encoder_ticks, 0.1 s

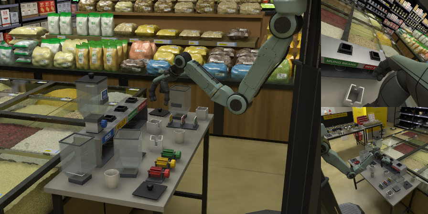R joints 47 20 106 -6 -88 17, 500 -441 897, 9 3 -100, 44 -90 2, 76, tips 19 9 149, 31 103 150, 9 104 150, -14 48 80. Torso joints 603. Base. Camera 1031 1436 1512, -26 -91 -32, -96 28 -1
2578,2280,3253,1976,1042,2244,76,19,9,149,31,103,150,9,104,150,-14,48,80,603,0,0,2048

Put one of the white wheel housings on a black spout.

2614,2220,3331,1960,1017,2285,76,19,9,149,31,103,150,9,104,150,-14,48,80,603,0,0,2048
